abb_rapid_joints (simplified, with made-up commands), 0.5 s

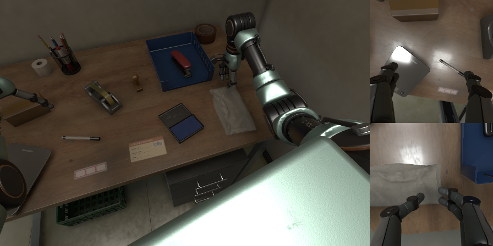R joints 33 30 74 26 -108 6, 550 -460 68, -1 0 -100, 97 -25 0, 27, tips 0 -22 145, 12 21 147, -12 21 147. L joints 56 0 58 0 -114 90, 657 237 160, 0 0 -100, 0 -100 0, 126, tips 0 75 145, 12 -74 147, -12 -74 147. Torso joints 779. Camera 117 -34 647, 48 -26 -84, -47 -88 0
T_ROB_R: MoveAbsJ [32.7,30.2,73.5,26.1,-108.3,5.9], v10, fine, tool0;
T_ROB_R: g_MoveTo 26.8;
T_ROB_R: Set_thumb [0.0,-22.5,145.2];
T_ROB_R: Set_index [11.5,21.4,146.6];
T_ROB_R: Set_middle [-11.5,21.5,146.7];
T_ROB_L: MoveAbsJ [56.1,0.0,58.1,-0.1,-114.2,90.0], v10, fine, tool0;
T_ROB_L: g_MoveTo 126.1;
T_ROB_L: Set_thumb [0.0,75.2,145.4];
T_ROB_L: Set_index [11.5,-74.1,146.5];
T_ROB_L: Set_middle [-11.5,-74.1,146.5];
Set_torso [778.7];

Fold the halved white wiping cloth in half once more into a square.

T_ROB_R: MoveAbsJ [29.5,29.3,73.8,25.1,-104.7,6.2], v50, fine, tool0;
T_ROB_R: g_MoveTo 26.7;
T_ROB_R: Set_index [11.5,21.1,146.5];
T_ROB_R: Set_middle [-11.5,21.6,146.7];
